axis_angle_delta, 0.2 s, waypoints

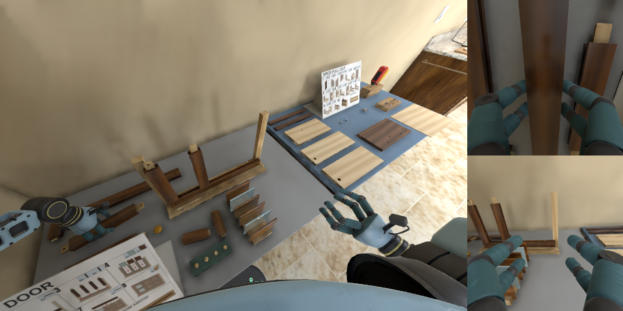R 272 -339 1020, 89 44 -9, 44 -90 -7, 60, tips 19 -38 131, 19 38 131, -19 38 131, -19 -38 131. L 382 455 827, 7 -6 -100, -91 -41 -4, 37, tips 19 26 130, 19 -27 131, -19 -27 131, -19 27 131. Base. Camera 128 -11 1467, 63 -10 -77, -16 -99 0

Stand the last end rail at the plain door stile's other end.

right position: 0.0 -0.1 0.0; rotation: 0.09 -0.62 -0.78 0.4; gripper: 6.0; thumb: 0.0 -0.1 0.1; index: 0.0 0.0 0.0; middle: 0.0 0.1 0.0; ring: 0.0 -0.1 0.0
left position: 2.7 -1.9 5.9; rotation: -0.69 -0.64 0.34 14.7; gripper: 2.2; thumb: 0.0 -2.7 -1.1; index: 0.0 4.2 -2.2; middle: 0.0 4.1 -2.1; ring: 0.0 -4.0 -2.0
base: 0.0 0.0 -0.1
